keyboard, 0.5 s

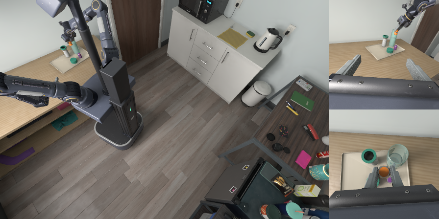R -782 998 1210, -43 84 31, 59 0 81, 28. L -775 965 728, -21 20 96, 97 -8 23, 110. Base. Camera 1186, 9 88 48, 100 -10 0

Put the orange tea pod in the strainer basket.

R> a73 f7 s7 e19 x4 L> a1 s1
